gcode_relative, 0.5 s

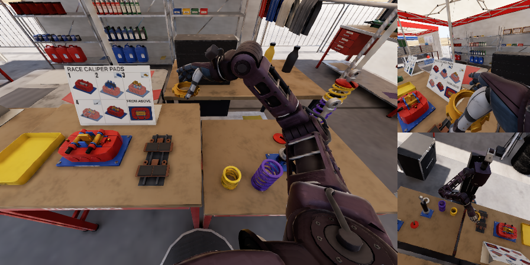R 524 -95 1157, 8 72 -69, 99 2 13, 81, tips 6 -4 104, 21 112 91, 3 104 102, -13 93 99, -32 81 88. Base. Head -17 48. Camera 127 -26 1374, 64 -20 -74, -30 -96 0

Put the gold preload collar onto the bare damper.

G91 G1 X-2.5 Y9.4 Z14.5 A0.3 B-0.1 C4.0 S80.6
